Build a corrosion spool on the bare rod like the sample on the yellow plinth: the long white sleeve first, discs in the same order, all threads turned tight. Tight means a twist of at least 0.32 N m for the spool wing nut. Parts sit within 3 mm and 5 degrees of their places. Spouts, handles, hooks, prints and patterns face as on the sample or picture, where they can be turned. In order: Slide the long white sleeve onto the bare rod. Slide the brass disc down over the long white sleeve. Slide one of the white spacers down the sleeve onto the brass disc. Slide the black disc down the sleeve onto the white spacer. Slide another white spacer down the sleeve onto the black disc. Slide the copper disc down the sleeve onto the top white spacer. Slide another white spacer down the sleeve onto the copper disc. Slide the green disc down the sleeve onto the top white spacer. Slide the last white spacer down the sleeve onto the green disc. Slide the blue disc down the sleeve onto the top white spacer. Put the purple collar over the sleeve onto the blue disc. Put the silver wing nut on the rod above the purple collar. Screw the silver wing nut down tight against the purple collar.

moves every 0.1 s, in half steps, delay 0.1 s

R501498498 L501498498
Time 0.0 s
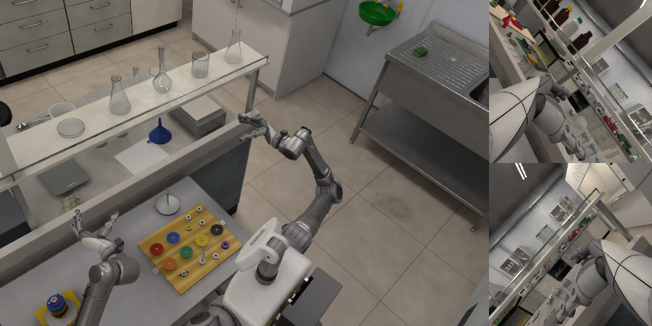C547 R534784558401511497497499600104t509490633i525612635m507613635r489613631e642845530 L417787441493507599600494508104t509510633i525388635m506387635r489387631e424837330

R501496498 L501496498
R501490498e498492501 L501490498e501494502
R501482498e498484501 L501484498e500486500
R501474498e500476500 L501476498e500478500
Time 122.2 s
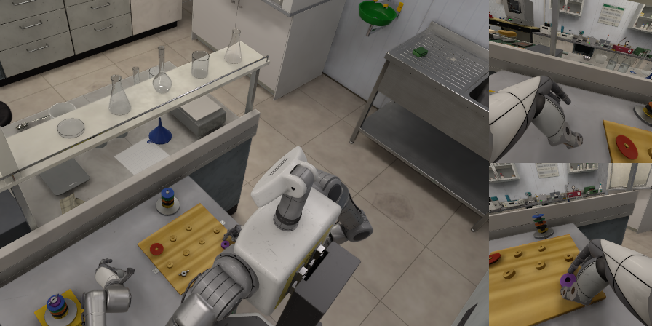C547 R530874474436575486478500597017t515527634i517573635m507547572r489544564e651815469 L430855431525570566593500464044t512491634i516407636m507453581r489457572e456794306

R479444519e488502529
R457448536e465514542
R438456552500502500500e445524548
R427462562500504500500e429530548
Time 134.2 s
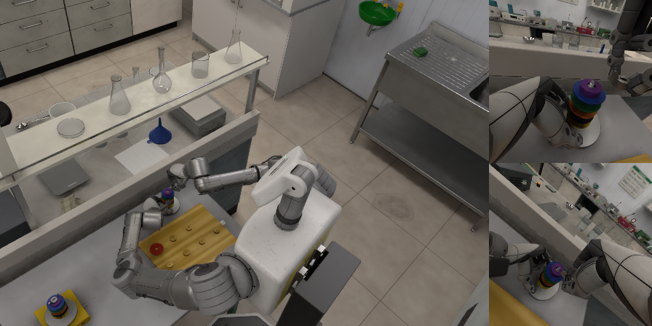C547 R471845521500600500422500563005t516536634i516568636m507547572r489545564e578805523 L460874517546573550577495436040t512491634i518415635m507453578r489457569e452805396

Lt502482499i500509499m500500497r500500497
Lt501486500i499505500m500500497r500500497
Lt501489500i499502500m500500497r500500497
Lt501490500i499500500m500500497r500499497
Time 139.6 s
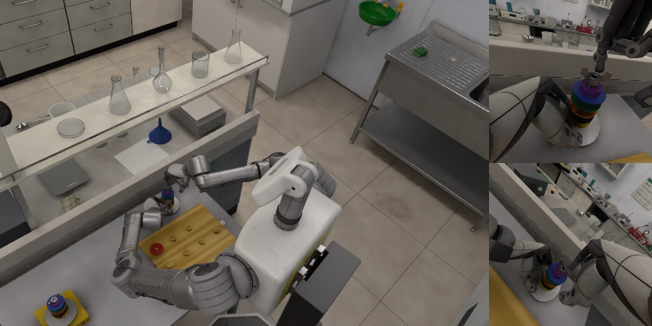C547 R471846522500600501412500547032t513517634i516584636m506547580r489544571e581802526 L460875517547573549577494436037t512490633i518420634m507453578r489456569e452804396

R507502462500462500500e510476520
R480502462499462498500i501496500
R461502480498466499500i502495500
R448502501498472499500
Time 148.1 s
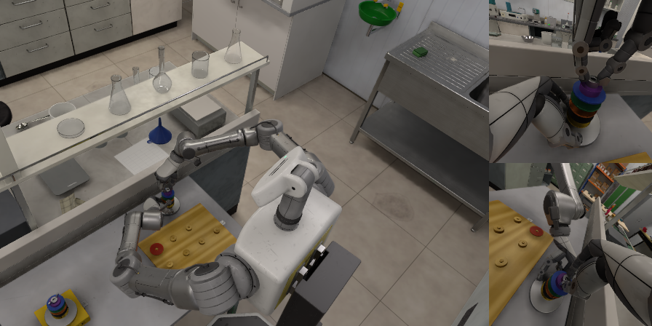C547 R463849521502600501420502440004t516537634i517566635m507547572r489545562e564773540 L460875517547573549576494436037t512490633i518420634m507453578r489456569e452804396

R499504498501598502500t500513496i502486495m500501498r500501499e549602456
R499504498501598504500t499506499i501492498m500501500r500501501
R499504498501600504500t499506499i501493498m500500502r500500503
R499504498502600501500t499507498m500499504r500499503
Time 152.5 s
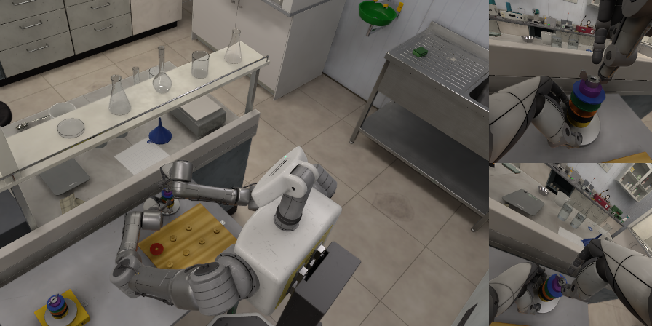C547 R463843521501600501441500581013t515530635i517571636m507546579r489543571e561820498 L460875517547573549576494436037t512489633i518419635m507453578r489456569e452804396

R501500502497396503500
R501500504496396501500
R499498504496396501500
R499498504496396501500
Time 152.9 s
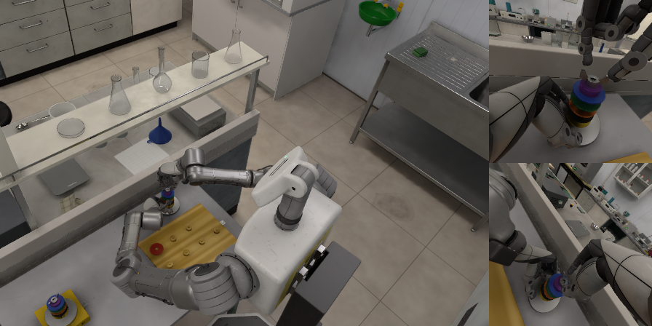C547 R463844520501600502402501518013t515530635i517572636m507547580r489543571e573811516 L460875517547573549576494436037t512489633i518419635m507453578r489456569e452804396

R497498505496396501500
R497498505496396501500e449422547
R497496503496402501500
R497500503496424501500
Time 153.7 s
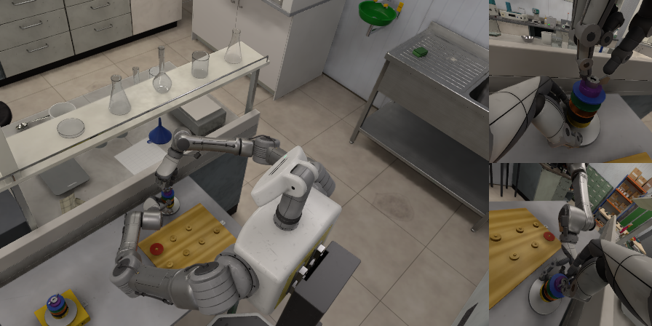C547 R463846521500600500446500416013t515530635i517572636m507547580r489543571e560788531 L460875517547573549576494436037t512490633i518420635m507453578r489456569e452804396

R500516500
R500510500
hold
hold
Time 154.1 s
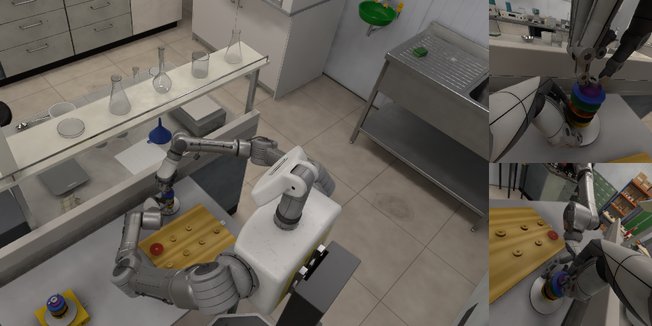C547 R463849521500600500450500414013t515530635i517572636m507547580r489543571e558789530 L460875517547573549576494436037t512490633i518420635m507453578r489456569e452804396

Rt501503500i500497500
Rt501507500i500494500
Ri500493500
R501500502i500493500
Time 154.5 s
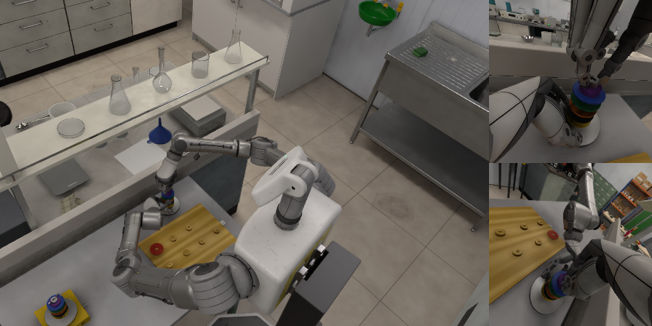C547 R463849521500600500449500414007t516534635i517568636m507547580r489543571e558789530 L460875517547573549576494436037t512490633i518420635m507453578r489456569e452804396

Rt501505498i501495498
Rt501512496i502489496m500500498r500501498
Rt502518494i503483493m500500496r500500497
Rt502518494i503481493r500500497
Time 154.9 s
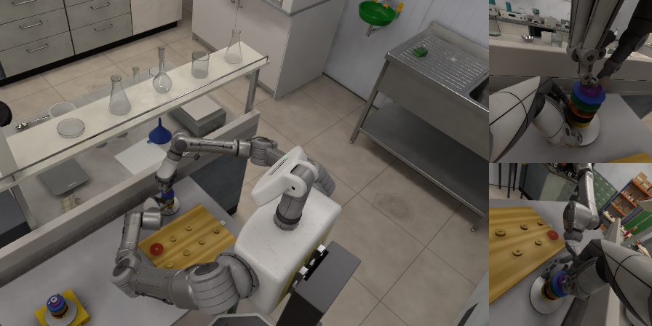C547 R463849521500600500449500414005t516535634i517567636m507547580r489543571e558789530 L460875517547573549576494436037t512490633i518420635m507453578r489456569e452804396

R500498500499506498500t502518494m500500497r500500497
R500500500499536498500t502518494m500500497r500500497
R501500502500570500500t502518494m500500497r500500497
R502500501501588502500t501518494m500500497r500501497
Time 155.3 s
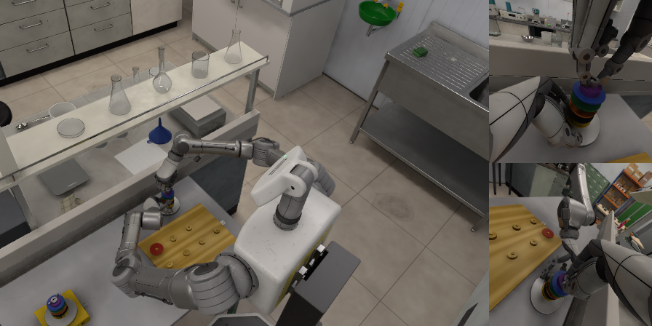C547 R463849521501600500435501424005t516535634i517566636m507547575r489543566e560790530 L460875517547573549576494436037t512490633i518420635m507453578r489456569e452804396

R504500499501586502500t502518494i502482494m500500497r500501497
R503498497499554502500t502518494m500500497r500501497
R501498498499522502500t502518494m500500497
R501500498500506500500t502518494m500500497r500501498
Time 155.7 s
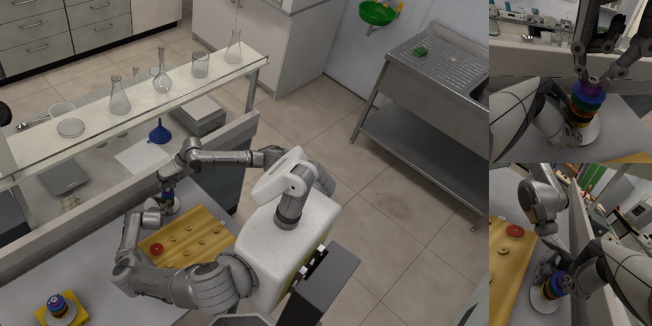C547 R463849521500600500408500461006t516535634i518566636m507547571r489545562e572797528 L460875517547573549576494435037t512490633i518419635m507453578r489456569e452803397

Rt502519494m500501498
R501500498500508500500t502519494m500501498r500502499
R502500499499544498500t502519494m500501499
R502500499499576498500t502519494e516566447
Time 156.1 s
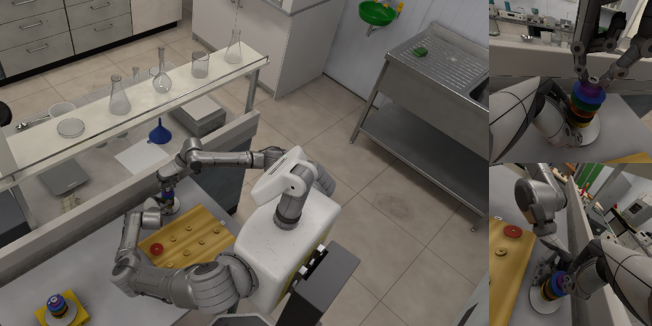C547 R463849521500600500406500467006t516535635i518566636m507548568r489546560e573798528 L460875517547573549576494435037t512490633i518419635m507453578r489456569e451803397

R501500498500562500500t502519494
R501500498
hold
hold
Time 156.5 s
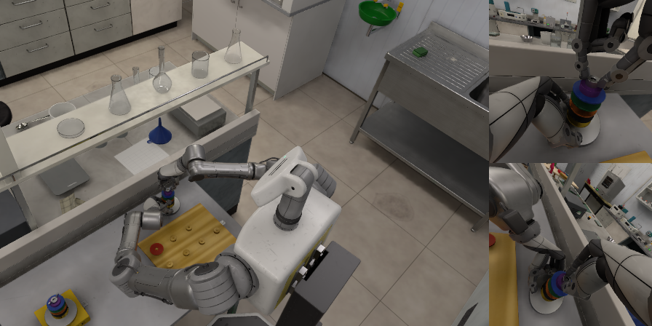C547 R463849521500600500400500499007t516534635i518566636m507548568r489547560e575807521 L460875517547573549576494435037t512489633i518419635m507453578r489456569e451803397

R501500498502546499500
R501500498500582500500
R501500498500564500500
R501500498500528500500
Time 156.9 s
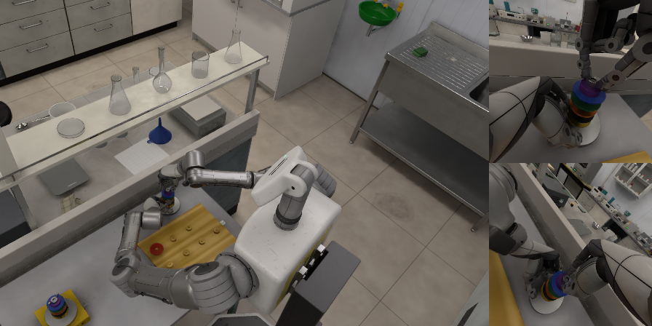C547 R463849521499600499405500532007t516534635i518566636m507548568r489547560e574813514 L460875517547573549576494435037t512489633i518419635m507453578r489456569e451803396

hold
hold
R499500496501546498500 Lt500500501i498490501
R499500496499582498500
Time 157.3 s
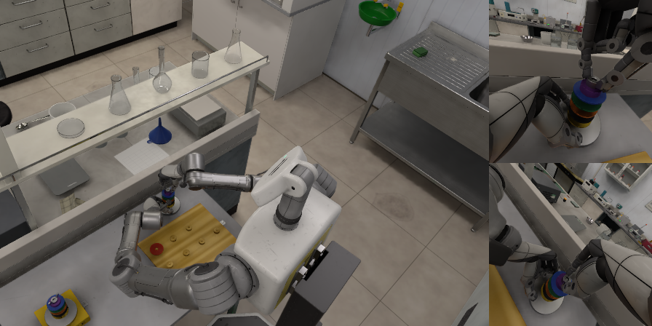C547 R463849521499600500408500539007t516534635i518566636m507548568r489547560e574815511 L460875517547573549576494435038t512490633i518418635m507453578r489456569e451803396

R499500496500566500500
Rt503522493i501483494
Rt503523493
Rt503523493
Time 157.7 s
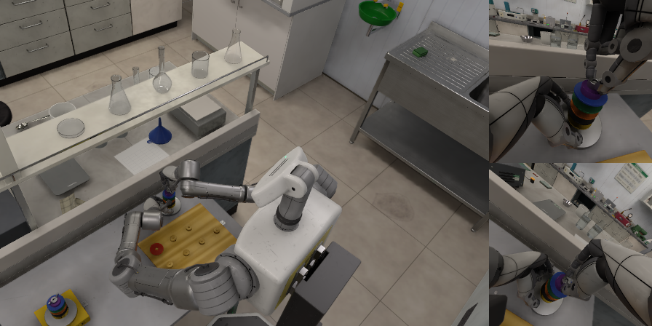C547 R464849521500600500427500568008t515531635i519563635m507548568r489547560e568821501 L460875517547573549576494435040t512490634i519415636m507453578r489456569e451803397

R495500497500510500500t503524493
R495500497500534500500t503524493
R495500497500556500500t503524493 L499526496
R495500497502546499500t503525493
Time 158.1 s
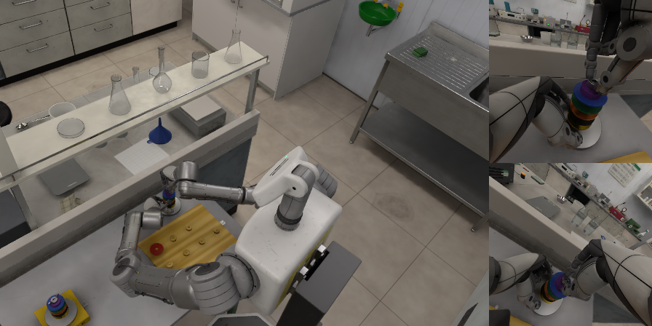C547 R464849521500600499436500577009t515530635i520562635m507548568r489547560e566822499 L460875517547574549576494435040t512490634i519415636m507453578r489456569e451803397

R495500497502524499500t503525493
Rt503525493
Rt503525493
R496500501500500500500t502519495i500488495
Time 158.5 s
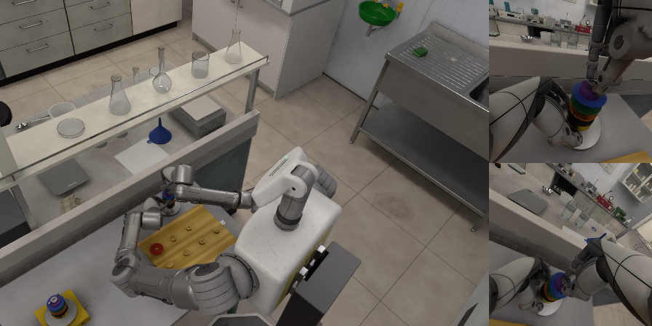C547 R464849521500600500447500585009t515530636i520561635m507548568r489547560e562823494 L460875517547573549576494435041t512490634i519413636m507453578r489456569e451803397

R496500501500468500500t501507499i500496499e520488534
R496500501500436500500t500499500i500501500
R498498501500436500500
R501494502500454500500t500499500i500501500
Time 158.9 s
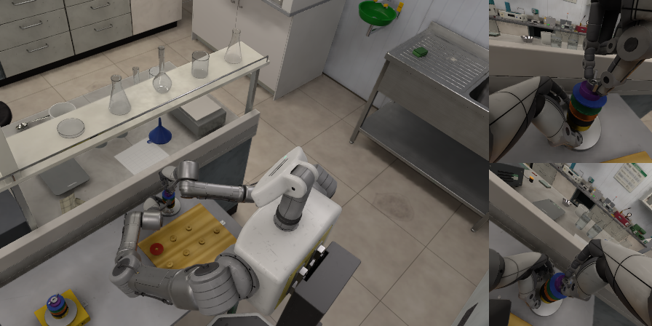C547 R463849521500600500423500564010t515529636i520562635m507548568r489547560e567821501 L460875517547573549576494435041t512491634i519413636m507453578r489456569e451803397

R500478500500476500500t500499500i500501500
R500458500t500497500i500503500
R504444501t500496499i499508500m500499505r500498504 L501516496
R516438504t499496499i497511500m500498508r500499505 L501506496
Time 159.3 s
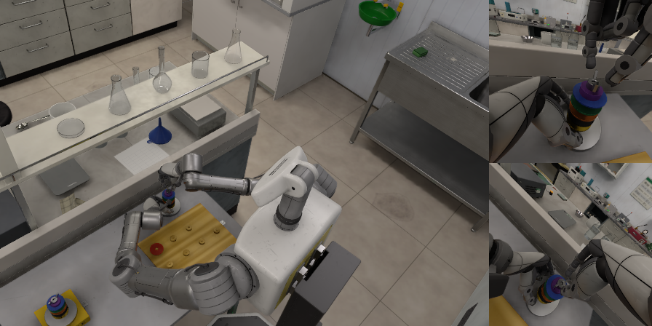C547 R463843521500600500415500552014t514527636i520565635m507548568r489547560e570817507 L460875517547573549576494435041t512491634i519413636m507453578r489456569e451803397

R541446511t499495499i497512500m500498508r500499506 L501496496
R568456517t500498499m500500506r500499506e552490526 L498486494r500500501
R587468518i499504500m500501504e570492525 L492478486t499502500i498494500m500500501
R591474519m500501503r500498504 L486474475t499506500i499493500r500500501
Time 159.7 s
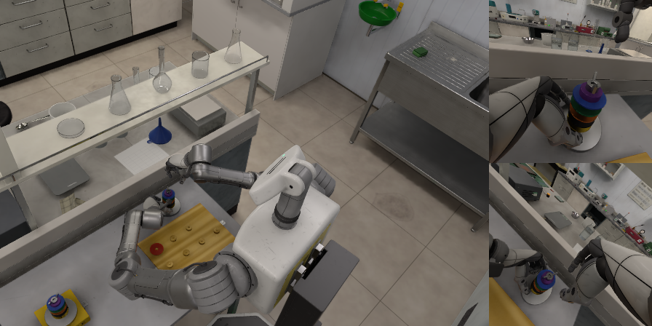C547 R471834523500600500415500552023t514522634i517577635m507546577r489545567e575815511 L460874517546574549576495436042t512490634i517409636m507453578r489456570e452805394

R575484513r500499502 L473472458t499509499i500491499m500500502r500500501
R551490510 L459468446
R524496503 L448464436
L444462431i500499500
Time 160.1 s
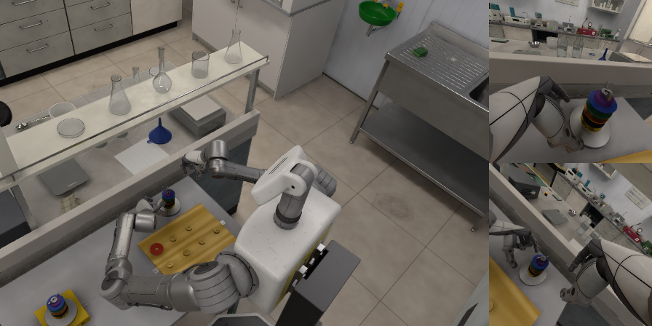C547 R487829527499600500415499552024t514523634i517578635m507547580r489543571e589815514 L454868509545575549577496436055t511498634i516400635m507453580r489456571e446803385

R501500498 L447462434e457464440
L455466440
L467474453
L478482469
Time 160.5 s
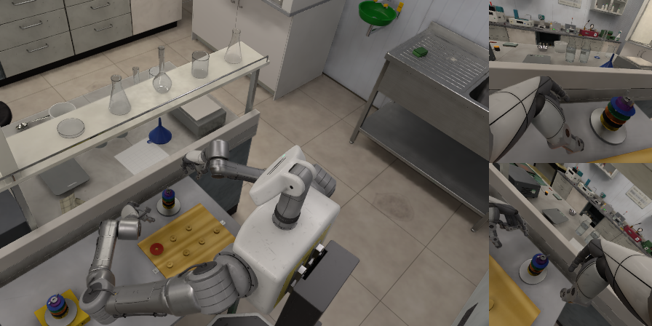C547 R487829527500600500415500552024t514523634i517578635m507547580r489543571e590814514 L441860495545574549577496436057t511499633i516399635m507453580r489456571e437796372

L491490484
hold
hold
hold
hold
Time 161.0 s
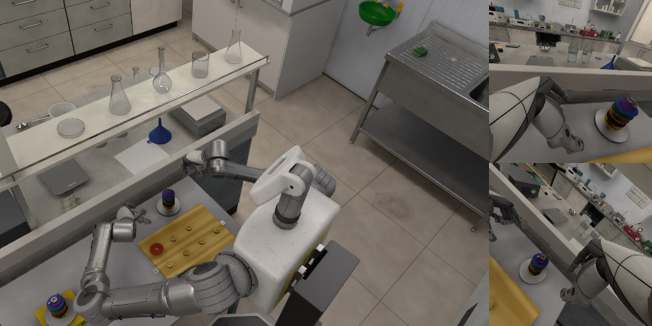C547 R487829527500600500415500552024t514523634i517578635m507547580r489543571e590814514 L439858492546574549577495436057t511499633i516399635m507453580r489456571e434793368

hold
L501500498
R503498497 L503500495
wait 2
L502498499
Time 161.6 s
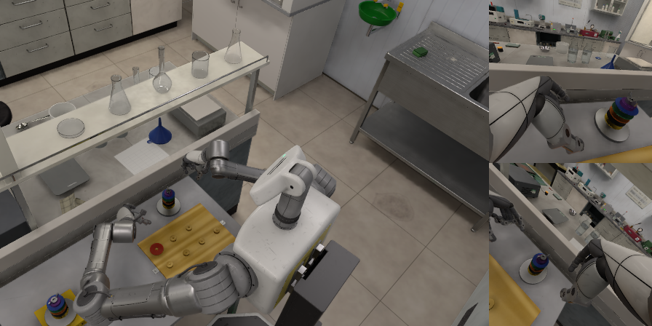C547 R488829527500600500415500552024t514523634i517578635m507547580r489543571e590814514 L439858492546574549577495436057t511499633i516399635m507453580r489456571e434793368

hold
hold
hold
R501498498
hold
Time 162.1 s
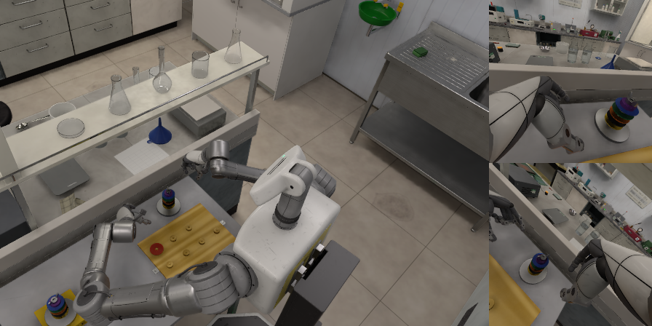C547 R488829527500600500415500552024t514523634i517578635m507547580r489543571e590814514 L439858492546574549577495436057t511499633i516399635m507453580r489456571e434793368

hold
hold
hold
hold
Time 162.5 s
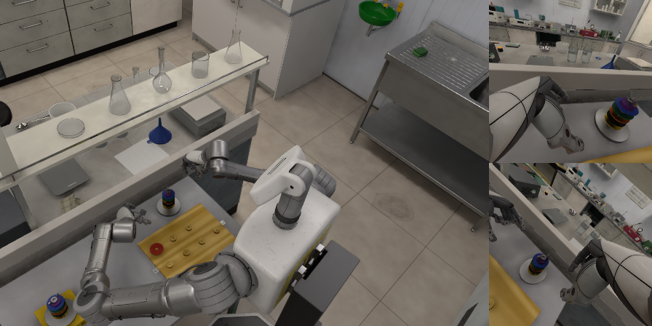C547 R488829527500600500415500552024t514523634i517578635m507547580r489543571e590814514 L439858492546574549577495436057t511499633i516399635m507453580r489456571e434793368

done
